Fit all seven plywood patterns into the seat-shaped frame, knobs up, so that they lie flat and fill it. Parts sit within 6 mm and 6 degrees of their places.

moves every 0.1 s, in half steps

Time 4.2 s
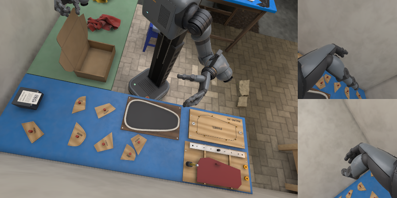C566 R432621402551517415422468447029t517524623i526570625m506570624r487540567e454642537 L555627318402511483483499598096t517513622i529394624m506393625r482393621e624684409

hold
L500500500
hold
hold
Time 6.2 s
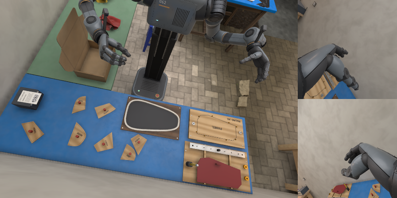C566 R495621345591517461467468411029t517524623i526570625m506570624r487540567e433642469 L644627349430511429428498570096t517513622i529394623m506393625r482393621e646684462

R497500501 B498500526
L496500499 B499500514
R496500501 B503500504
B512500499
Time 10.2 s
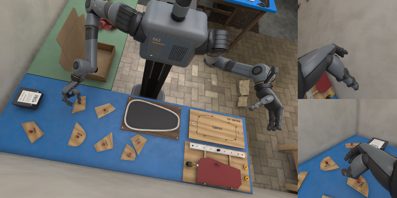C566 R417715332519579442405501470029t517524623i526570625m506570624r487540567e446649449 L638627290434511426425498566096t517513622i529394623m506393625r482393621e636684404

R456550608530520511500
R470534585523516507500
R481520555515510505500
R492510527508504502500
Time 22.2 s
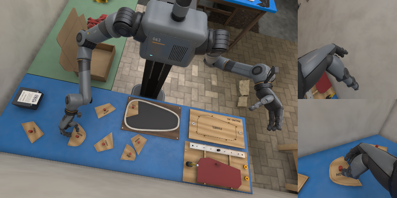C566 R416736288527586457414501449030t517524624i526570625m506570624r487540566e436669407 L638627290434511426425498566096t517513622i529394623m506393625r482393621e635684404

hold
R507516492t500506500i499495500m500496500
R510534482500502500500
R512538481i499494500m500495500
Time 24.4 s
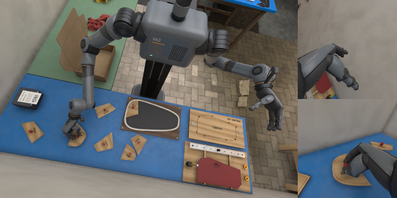C566 R419740283526586457414501449010t517531623i524558624m506556624r487541561e440675402 L638627289434511426425498566096t517513622i529394623m506393625r482393621e635684405

R522428505500498500500t500505499i500497499e470466522
R546426512t500504499e475466526
R576444517502496501500m500498499e492484527
R596470521502494501500t501505499i500496499e507504523
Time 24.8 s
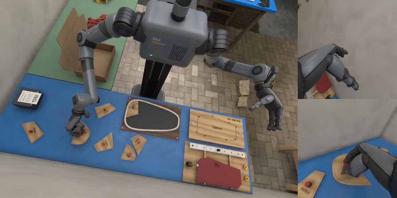C566 R429728285527587457415501448010t516531623i524558624m506556624r487541561e436669408 L638627290434511426425499566096t517513622i529394623m506393625r482393621e635684404

R604490522502492501500
R604496522502492501500
R602498521502492501500
R602498521502492501500e525522508
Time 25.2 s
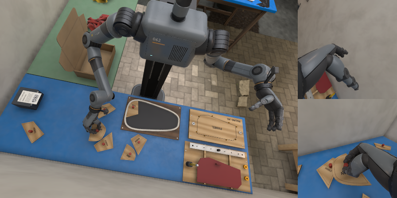C566 R455726290528587461418501443010t516531623i524558625m506556624r487541561e442674411 L638627290434511426425498566096t517513622i529394623m506393625r482393621e636684404

R604498524500494500500e524522505
R604498524500494500500e527526502
R604498522502492501500e532528497
R605498520502492501500e535528494
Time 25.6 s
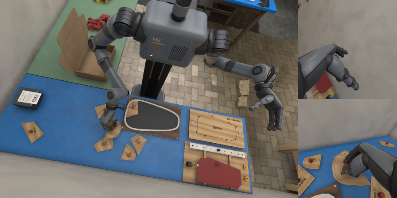C566 R478726295529588463421500439010t516531623i524558625m506556624r487541561e448680412 L638627290434511426425498566096t517513622i529394623m506393625r482393621e636684404

R604498522502492501500e536528492
R604498524502492501500e538528491
R602498523502494501500e541528488
R604498522502494501500e545528484
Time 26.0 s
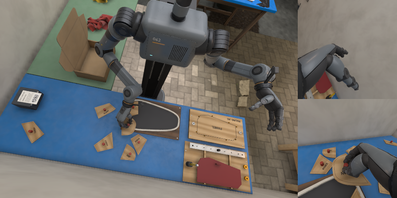C566 R499725299530589465424500435010t516531623i524558625m506556624r487541561e457686410 L638627290434511425425498566096t517513622i529394623m506393625r482393621e635684404

R604498522502492501500e547528483
R602498521502492501500e549526484
R602498521502494501500e552524480
R604498524500494500500e555522479
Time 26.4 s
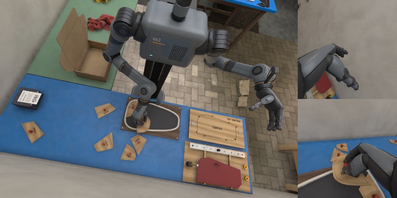C566 R525725305531589468428500431010t516531623i524558625m506556624r487541561e468692405 L638627290434511425425498566096t517513622i529394623m506393625r482393621e635684404

R604498524502492501500e556520480
R602498521502492501500e559518478
R602498521502492501500e561514479
R604498524502494501500e563510478
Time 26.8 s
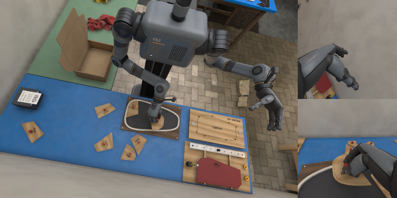C566 R549724309532590470432500427010t516531623i524558625m506556624r487541561e481696400 L638627290434511425425498566096t517513622i529394623m506393625r482393621e636684404

R604500524502494501500
R602506521502492501500
R594526521
R580546518501494498500
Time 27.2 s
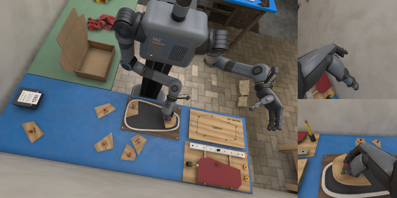C566 R570728314532591472435500424010t516531623i524558625m506556624r487541561e496697396 L638627290434511425425498566096t517513622i529394623m506393625r482393621e636684404

R545554510e519498487
R514550502
R498530499
R496510501
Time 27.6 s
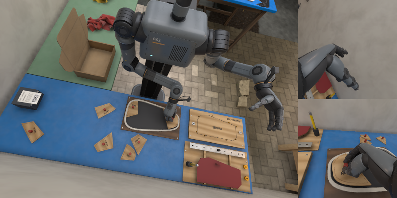C566 R574737314533590473436501423010t516531623i524558625m506556624r487541561e499697394 L638627289434511426425498566096t517513622i529394623m506393625r482393621e635684405

hold
hold
R504502499497506503500
R506506500492510504500
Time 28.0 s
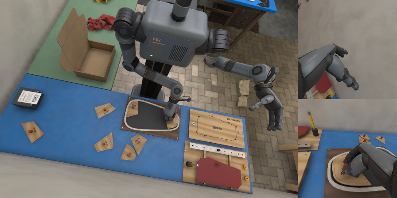C566 R575737314531590470433499425010t516531623i524558625m506556624r487541561e499697394 L638627290434511426425498566096t517513622i529394623m506393625r482393621e635684404

R504506499
R500506500498502499500
R498510499
R500514500
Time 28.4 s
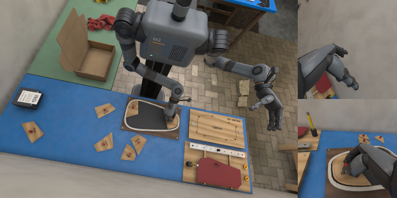C566 R575739314531590468432497427010t516531623i524558625m506556624r487541561e501696394 L638627290434511426425498566096t517513622i529394623m506393625r482393621e635684404

R503512499
R504506499
R504502501e499500489
R504502501e496500484
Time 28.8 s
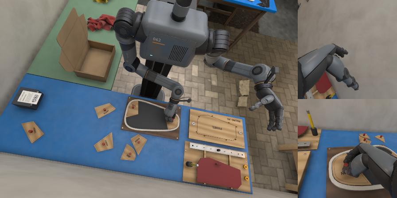C566 R576741314530590468432497427010t516531623i524558625m506556624r487541561e501696393 L638627290434511426425498566096t517513622i529394623m506393625r482393621e635684404

R502502501t502504500m500499500e495500484
R502502501e494500486
Re497500491
hold
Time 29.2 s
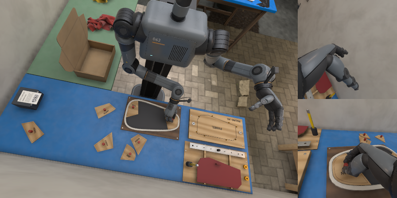C566 R576741314530590468432497427010t517531624i524558625m506556625r487541561e500696390 L638627290434511426425498566096t517513622i529394623m506393625r482393621e636684404

hold
Rt500502499i500498499
Rt500499500i500499500m500499500
R502498501i500501500m500501500
Rt500498500i500502500m500502500
Rt500498500i500502500m500503500
R500494500t500497500i500503500m500503500
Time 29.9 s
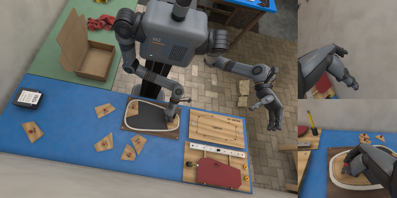C566 R576741314531590468432497427014t517529624i525560625m506558625r487541561e500696390 L638627290434511426425498566096t517513622i529394623m506393625r482393621e636684404

R498474499t500493500i501508500m500512500r500499502
R494454498t500494500i501509500m500512500r500499504
R471442485498492499500t500497500m500509500r500499505
R445442468498484499500i500503500m500503500
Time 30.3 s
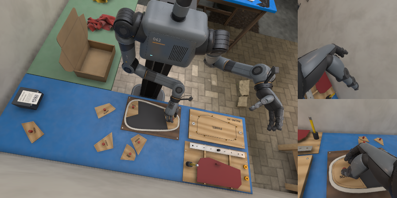C566 R574732313532590469434497425030t517523624i526569625m506570625r487540564e497697391 L638627290434511426425498566096t517513622i529394623m506393625r482393621e635684404

R426460454501478498500r500500502e417498485
R416482447501474498500m500499500
R410494445499472497500
R410498447499472496500
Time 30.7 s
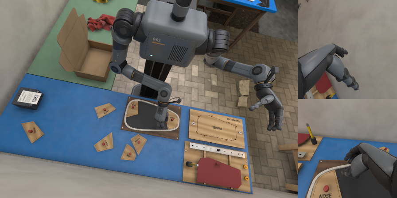C566 R556727302538589476450498414030t517523624i526570625m506570625r487540566e478695388 L638627289434511426425498566096t517513622i529394623m506393625r482393621e635684404

R410500447501472498500e401468482
R412500446501472498500e405460477
R410500445501472498500e409452476
R412500446501472498500e416446474
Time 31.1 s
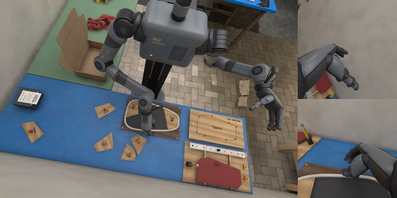C566 R539727292544588484467499406030t517523624i526570625m506569625r487540566e456686384 L638627290434511426425498566096t517513622i529394623m506393625r482393621e635684404

R412500446501472496500e420438469
R412504446501472496500e427430465
R417514445501470498500
R427526446501472498500
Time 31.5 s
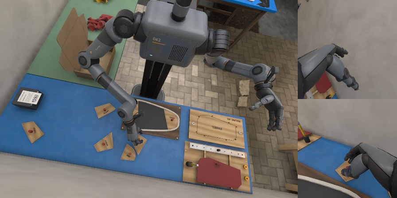C566 R517728280548587496492500400030t517523624i526570625m506569625r487540566e440671376 L638627290434511426425499566096t517513622i529394623m506393625r482393621e635684404

R459536462501482498500
R495540484
R509526499502498501500
hold
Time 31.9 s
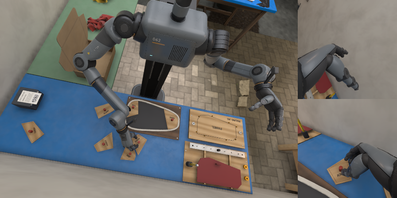C566 R512735274549587501501501400030t517523624i526570625m506569625r487540566e440668370 L638627289434511426425498566096t517513622i529394623m506393625r482393621e635684404

R501502503
hold
R500504500t500505500i500496500m500497500
R509518499t500507500i499494500m500494500
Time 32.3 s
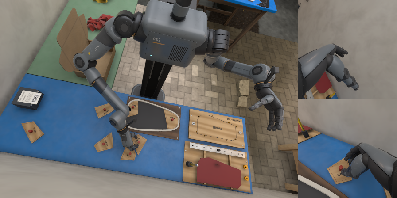C566 R512735275549587501501501400030t517523624i526570625m506569625r487540566e440668370 L638627290434511426425498566096t517513622i529394623m506393625r482393621e635684404

R519534500499502497500i499494500
R521538500t500506500i499494500m500494500
R519532500t500506500i499494500m500494500
R513520500t500506500i499494500m500494500
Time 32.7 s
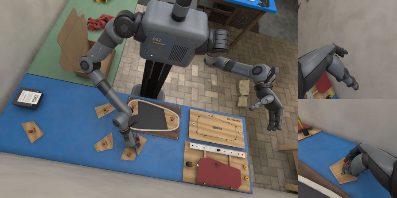C566 R516743274550587501500501400013t517532624i525561625m506561625r487540566e445674370 L638627290434511426425498566096t517513622i529394623m506393625r482393621e635684404

R506510500t500502499i500497499m500494499
Ri500499499m500494499
Rt501507498i500496499m500499499
Rt501510498m500499499r500500498
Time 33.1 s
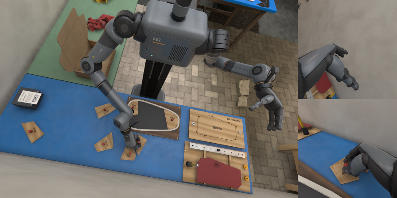C566 R517744274550587500500500400010t516532624i525560625m506557625r487540566e446675370 L638627290434511426425498566096t517513622i529394623m506393625r482393621e635684404

Rr500500497
Rt501508498
Rr500500497
hold
hold
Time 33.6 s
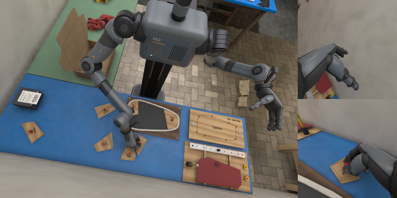C566 R517744274550587500500500400009t516533624i525559625m506558624r487540562e446675370 L638627290434511426425498566096t517513622i529394623m506393625r482393621e635684404

R499476502i500496498r500501498
R501448504
R510426516500508500500e479486514
R523422534501516503500e488504532
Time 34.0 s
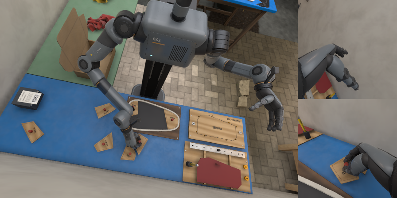C566 R518734276550587499497501400009t516533624i525560625m506559625r487541560e443673372 L638627289434511426425498566096t517513622i529394623m506393625r482393621e635684404

R537444555501526503500e511534552
R545470570499532504500e536554566
R548488574499536504500e552558568
R550494574501538503500e560554563
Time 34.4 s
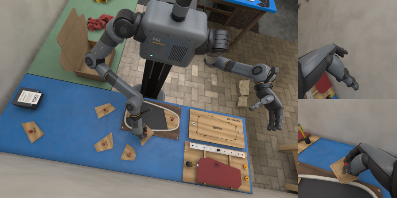C566 R527726289546588488474500403009t516534624i525560625m506559625r487541560e449682385 L638627290434511426425499566096t517513622i529394623m506393625r482393621e636684404

R550496574501536503500
R550498574501536503500
R552498575503536503500e573538548
R552498575503536503500e574530539
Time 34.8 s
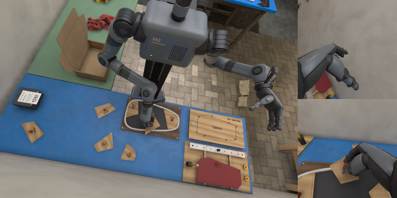C566 R538725305539589477449501414009t516534624i525560625m506559625r487541560e464692397 L638627290434511426425498566096t517513622i529394623m506393625r482393621e636684404

R552500575503536503500e578524539
R551506572503536503500e579518537
R548526567503534503500e571512534
R542546559501528503500e558508528
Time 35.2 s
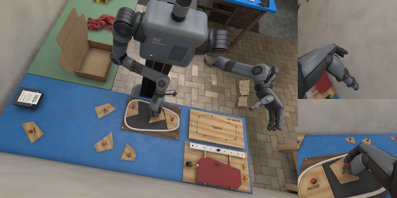C566 R549727320530590469427500432009t516534624i525560625m506559625r487541560e481696405 L638627290434511426425498566096t517513622i529394623m506393625r482393621e635684404

R526554537501516503500t501506499i500496499m500497499e533504516
R509550513r500500501
R500532500
hold
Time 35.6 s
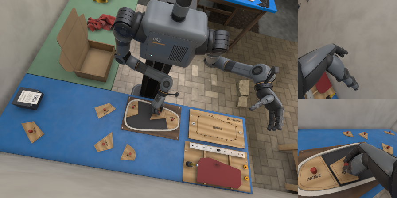C566 R552736325526591467422500437009t516533624i525560625m506558625r487541561e485696407 L638627290434511426425498566096t517513622i529394623m506393625r482393621e636684404

hold
hold
hold
hold
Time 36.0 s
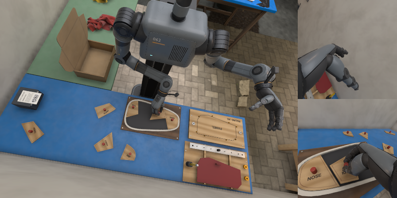C566 R552737325527591467423500437009t516533624i525560625m506558625r487541561e485696407 L638627290434511426425498566096t517513622i529394623m506393625r482393621e636684404

R499506502
R501514504499498497500
R503516505
R501514503
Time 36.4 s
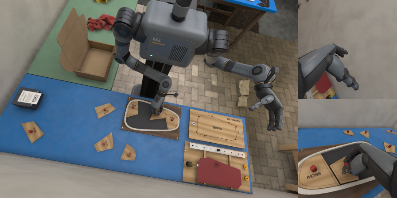C566 R552739325528590467423500436009t516533624i525560625m506558625r487541561e484696407 L638627290434511426425498566096t517513622i529394623m506393625r482393621e636684404

R501512503
hold
R502504501
hold
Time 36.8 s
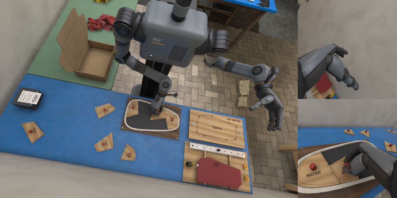C566 R553741326528590467423500436009t516534624i525560625m506559625r487541561e484696407 L638627290434511426425498566096t517513622i529394623m506393625r482393621e636684404

R502502501
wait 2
Rt501505499i500497499m500498499
Rt500502500i500499500m500499500
R499500502t500499500i500501500m500501500
R499498502t500498500i500501500m500501500
R500498500t500498500i500502500m500502500
R500494500t500497500i500502500m500503500
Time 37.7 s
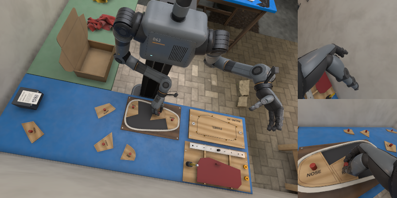C566 R553741326528590467423500436014t516532624i525562625m506560625r487541561e485696407 L638627290434511426425498566096t517513622i529394623m506393625r482393621e636684404

R500472500t500494500i501505500m500506500r500500501
R494450500t500492499i501508499m500509499r500499503
R466440496500504500500i501506499r500499504e482496505
R436442491498510499500i500503500m500504500r500499504e465494510
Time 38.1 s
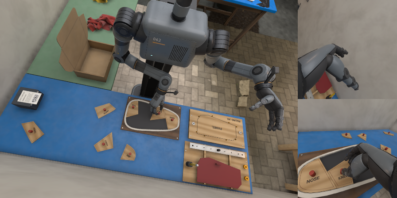C566 R550732326527590467422501437028t516525624i526569624m506568624r487540564e483696409 L638627290434511426425498566096t517513622i529394623m506393625r482393621e636684404

R412460486498514499500t500499500e457488518
R400482484498516499500e449484522
R396494483498516499500e447482521
R396498483498516499500r500500501e449480522
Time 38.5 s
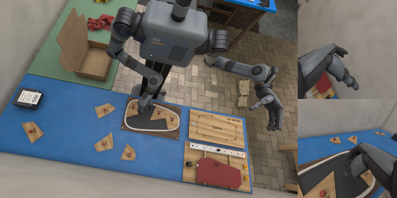C566 R526726322524589462415501447030t516524624i526570625m506570625r487540566e472692413 L638627290434511426425498566096t517513622i529394623m506393625r482393621e636684404

R396498483498518499500e451476523
R396500485497518501500e454474521
R396500485497516501500e456474520
R396498485498516499500e459472519
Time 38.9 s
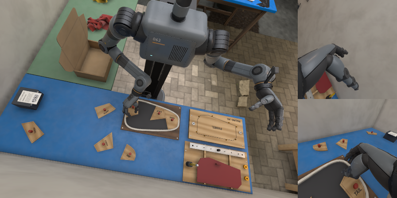C566 R502726319519589458409500458030t516524624i526569625m506570625r487540567e461687419 L638627290434511426425498566096t517513622i529394623m506393625r482393621e636684404

R396498483498516499500e464472516
R396500483500518500500e466474515
R398500483499518502500e469476511
R396498485497516501500e471474512
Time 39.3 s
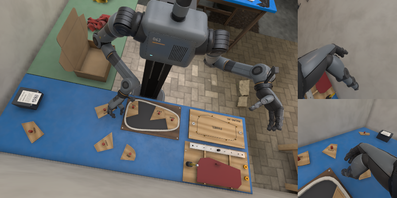C566 R479726315514588455404500470030t516524624i526569625m506570625r487540567e453680422 L638627290434511426425498566096t517513622i529394623m506393625r482393621e635684404

R396498485498516499500e474476511
R398498485498516499500e477480506
R398498483497516501500e479482502
R396498483499518502500e480484496
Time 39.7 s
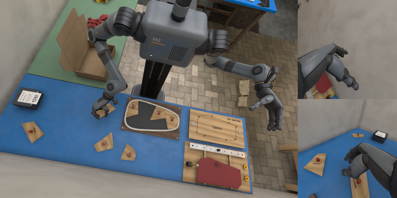C566 R455725312509588453402501482030t516524624i526569625m506570625r487540567e448675424 L638627290434511426425498566096t517513622i529394623m506393625r482393621e636684404

R396498483499518502500e483484495
R396500483497516501500e483486493
R396500483498516499500e484490491
R396498483498516499500e486492485
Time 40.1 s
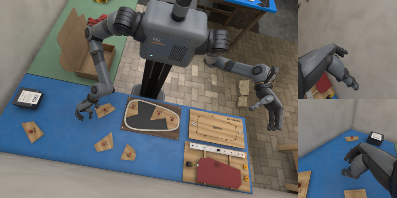C566 R435725309504587451400501493030t516524624i526569625m506570625r487540567e444672422 L638627290434511426425498566096t517513622i529394623m506393625r482393621e635684404

R396496483497516501500e485494481
R396498485499518502500e486496479
R398498485499518502500e485496472
R398498483497516501500e486496471
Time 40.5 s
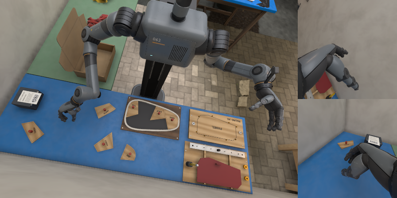C566 R409725305496587450400500508030t516524624i526569625m506570625r487540567e440671417 L638627290434511426425498566096t517513622i529394623m506393625r482393621e636684404

R396498483497516501500e487498467
R396498483497516501500e487498460
R398498483500516500500e488496457
R396498483500518500500e488496450
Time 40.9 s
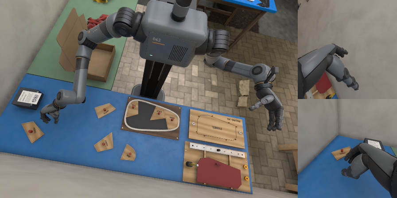C566 R388724302491586450402501518030t516524624i526569625m506570625r487540567e437670409 L638627290434511426425498566096t517513622i529394623m506393625r482393621e636684404

R396498483497518501500e489496446
R398500483497516501500e491496441
R400504479499516502500e495496429
R405508477499516502500e499494420
